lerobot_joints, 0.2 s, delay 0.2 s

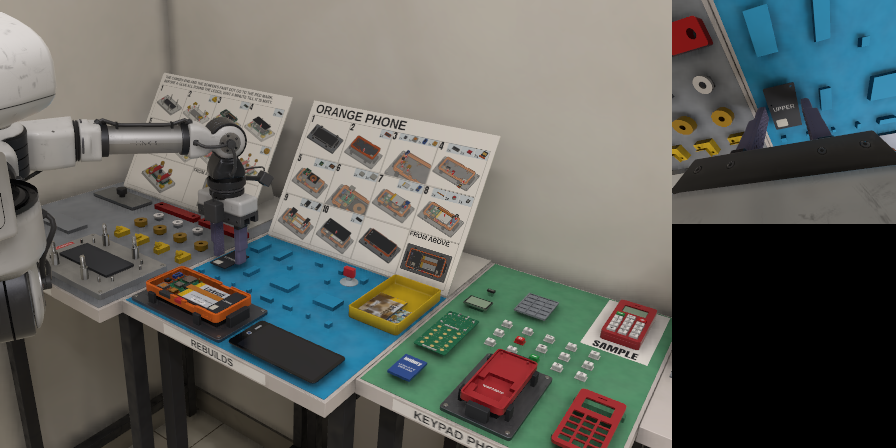R joints -65 99 93 94 -99 -86 -29, 754 161 23, 0 -1 -100, -1 -100 1, 47. Torso joints 554. Base. Camera -25 -634 550, 75 53 -39, 59 -81 3
{"j1.pos": -64.9, "j2.pos": 98.8, "j3.pos": 93.2, "j4.pos": 94.4, "j5.pos": -99.2, "j6.pos": -85.7, "j7.pos": -28.5, "grip.pos": 42, "t1.pos": 553.9, "forward.pos": 0.0, "left.pos": 0.0, "turn_left.pos": 0.0}

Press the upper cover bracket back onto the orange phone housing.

{"j1.pos": -64.9, "j2.pos": 98.5, "j3.pos": 93.4, "j4.pos": 94.5, "j5.pos": -98.8, "j6.pos": -85.5, "j7.pos": -28.6, "grip.pos": 27, "t1.pos": 553.9, "forward.pos": 0.1, "left.pos": -0.2, "turn_left.pos": 0.0}
